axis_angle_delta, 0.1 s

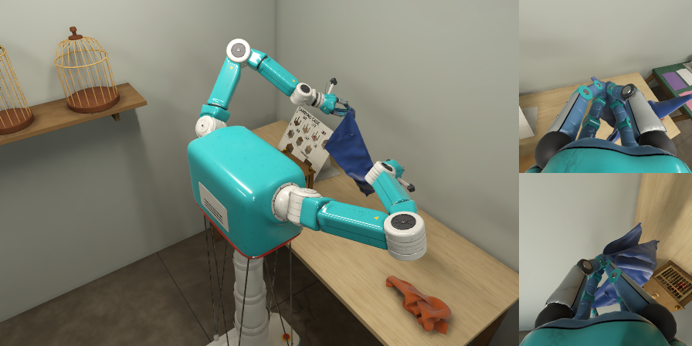R 460 -284 529, 85 30 -44, -50 76 -43, 0, tips 0 -6 125, 3 0 126, 0 7 124, -7 0 125. L 536 33 613, 81 -45 -38, 2 -62 78, 0, tips 0 6 124, 5 0 124, 0 -5 127, -8 0 125. Base. Camera -576 -939 1353, 46 67 -59, 81 -58 -2

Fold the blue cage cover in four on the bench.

right position: -0.2 0.4 -4.4; rotation: -0.20 -0.62 0.76 6.7; thumb: 0.0 2.8 -2.1; index: -3.9 0.0 -3.1; middle: 0.0 -3.2 -2.7; ring: 3.4 0.0 -2.9
left position: -0.7 -0.8 2.8; rotation: 0.87 -0.11 -0.49 7.1; thumb: 0.0 -2.4 -1.7; index: -3.2 0.0 -2.8; middle: 0.0 3.9 -3.0; ring: 3.5 0.0 -2.8
base: 0.0 0.0 0.0
